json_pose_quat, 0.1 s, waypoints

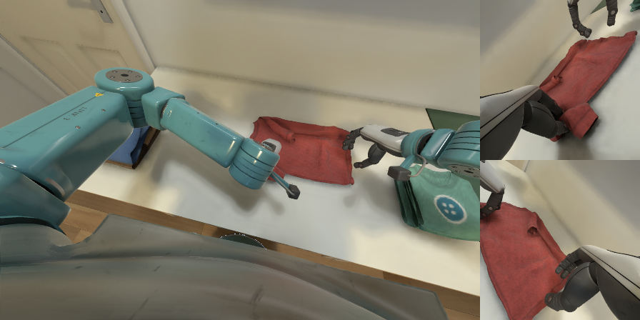R 462 -250 63, 1 0 -100, 93 36 1, 42, tips 15 19 124, 21 76 126, 4 75 125. L 404 -20 16, 1 0 -100, -98 21 -1, 0, tips 15 -38 125, 21 -52 126, 7 -51 125. Base. Head 12 62. Camera 178 13 452, 46 10 -88, 21 -98 0
{"right": {"position": [0.462, -0.250, 0.063], "rotation": [0.005, 0.566, 0.825, 0.004], "gripper": 0.042, "thumb": [0.015, 0.019, 0.124], "index": [0.021, 0.076, 0.126], "middle": [0.004, 0.075, 0.125]}, "left": {"position": [0.404, -0.020, 0.016], "rotation": [0.002, -0.630, 0.776, -0.003], "gripper": 0.000, "thumb": [0.015, -0.038, 0.125], "index": [0.021, -0.052, 0.126], "middle": [0.007, -0.051, 0.125]}, "base": [0.000, 0.000, 0.000], "head": [0.210, 1.082]}

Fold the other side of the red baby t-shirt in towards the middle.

{"right": {"position": [0.429, -0.250, 0.057], "rotation": [0.006, 0.570, 0.821, 0.006], "index": [0.021, 0.076, 0.125], "middle": [0.005, 0.075, 0.125]}, "left": {"position": [0.402, -0.020, 0.014], "rotation": [0.002, -0.630, 0.776, -0.001], "thumb": [0.020, -0.075, 0.107], "index": [0.019, -0.030, 0.114], "middle": [0.005, -0.038, 0.119]}, "head": [0.205, 1.074]}
